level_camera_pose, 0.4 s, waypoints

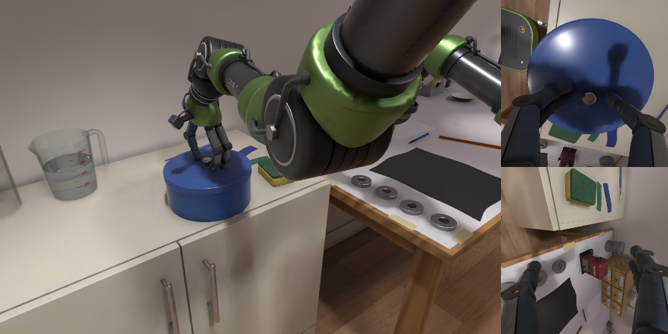R 246 306 763, -40 71 58, -41 -70 59, 126, tips 0 -75 146, 12 74 147, -12 74 147. L -100 350 697, 3 100 0, -73 2 69, 51, tips 0 39 145, 12 -26 146, -12 -32 146. Camera 456, -1 47 88, 100 2 0
R562576441460571558459430559126t500500500i500500500m500500500 L475588424503600500427502569051t500500500i500500500m500500500

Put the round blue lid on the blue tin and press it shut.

R561577441 L475584425503600500427502569080t500510500i500486500m500490500
